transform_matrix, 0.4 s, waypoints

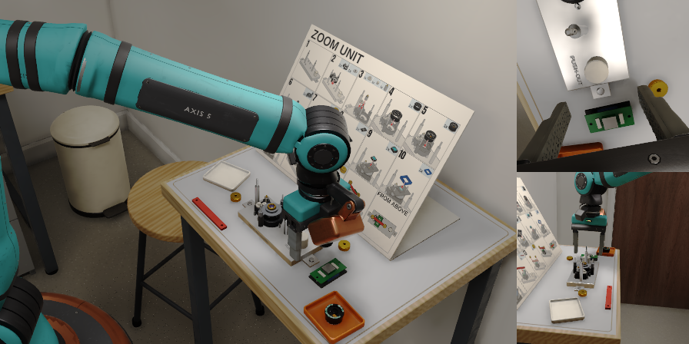R 502 -427 47, 0 1 -100, 99 -12 0, 74. Camera -96 -921 814, 54 57 -62, 72 -69 -1
matrix: 0.120 0.993 0.003 0.502 0.993 -0.120 0.006 -0.427 0.006 0.002 -1.000 0.047; gripper: 0.074

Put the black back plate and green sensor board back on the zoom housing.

matrix: 0.116 0.993 -0.002 0.497 0.993 -0.116 0.002 -0.469 0.002 -0.002 -1.000 0.039
